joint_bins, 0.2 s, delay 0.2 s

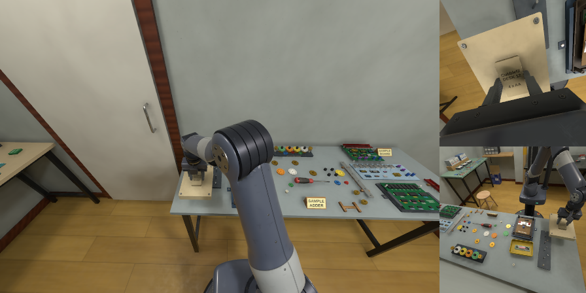R joints -33 41 76 0 63 33, 484 275 920, 1 0 -100, 0 -100 0, 47. Torso joints 469. Base. Camera 26 156 1504, 77 1 -64, 2 -100 0

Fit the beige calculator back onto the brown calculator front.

149 119 143 128 122 107 87 128 128 128 128
